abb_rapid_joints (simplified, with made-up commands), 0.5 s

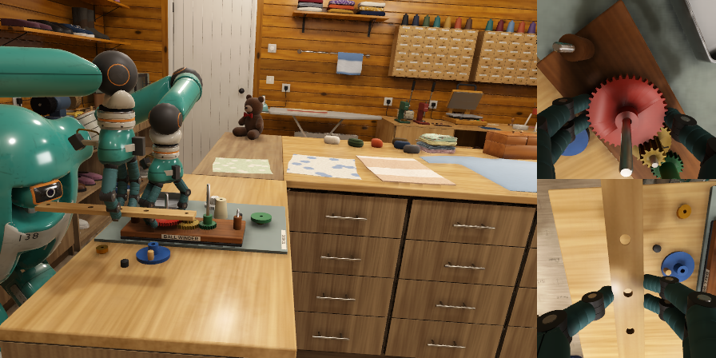R joints 149 62 -100 88 -58 92 122, 528 -148 1035, 0 0 -100, -34 94 0, 25, tips 0 -20 145, 12 22 146, -12 22 146. L joints 145 56 -103 105 -63 75 146, 470 71 932, 0 0 -100, 27 96 0, 74, tips 0 47 146, 12 -43 147, -12 -45 147. Torso joints 364. Base. Camera 998 -664 1298, -33 90 -28, 93 36 6
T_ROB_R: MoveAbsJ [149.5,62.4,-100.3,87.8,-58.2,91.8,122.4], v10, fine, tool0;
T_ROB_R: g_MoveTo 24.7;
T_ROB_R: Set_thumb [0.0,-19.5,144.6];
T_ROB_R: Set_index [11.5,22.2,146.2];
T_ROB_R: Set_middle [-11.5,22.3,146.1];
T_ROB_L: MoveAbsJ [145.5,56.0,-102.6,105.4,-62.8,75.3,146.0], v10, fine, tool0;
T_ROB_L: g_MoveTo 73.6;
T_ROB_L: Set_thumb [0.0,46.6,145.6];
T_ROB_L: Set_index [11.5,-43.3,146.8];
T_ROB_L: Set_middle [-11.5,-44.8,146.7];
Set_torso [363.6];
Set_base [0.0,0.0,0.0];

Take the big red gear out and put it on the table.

T_ROB_R: g_MoveTo 9.7;
T_ROB_R: Set_thumb [0.0,21.5,117.6];
T_ROB_R: Set_index [11.5,-14.8,127.2];
T_ROB_R: Set_middle [-11.5,-14.7,127.2];
T_ROB_L: MoveAbsJ [148.6,56.7,-100.2,102.5,-59.2,80.5,144.2], v100, fine, tool0;
T_ROB_L: g_MoveTo 55.6;
T_ROB_L: Set_thumb [0.0,31.7,144.6];
T_ROB_L: Set_index [11.5,-30.3,146.0];
T_ROB_L: Set_middle [-11.5,-31.0,145.8];
Set_base [0.1,-0.1,0.0];
